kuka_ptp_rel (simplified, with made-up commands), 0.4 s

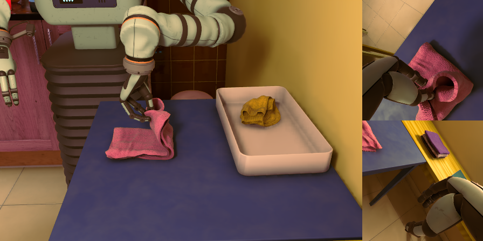R joints 95 62 -97 128 62 -67 103, 456 -108 921, 1 0 -100, 94 34 1, 38, tips 12 14 105, 18 65 105, 3 65 105. L joints 57 46 -43 97 111 -118 -1, 483 201 880, 3 50 -86, 5 86 50, 0, tips 13 -32 105, 19 -43 106, 2 -41 103. Torso joints 237. Base. Camera 1234 259 1271, -88 2 -48, 2 100 -1

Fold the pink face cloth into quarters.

R: PTP_REL {A1 0.80, A2 -0.03, A3 -0.74, A4 0.16, A5 -0.09, A6 0.28, A7 0.43}
R: GRIP(37.6)
L: PTP_REL {A1 4.43, A2 -10.02, A3 -9.69, A4 -5.26, A5 -6.68, A6 -3.12, A7 8.76}
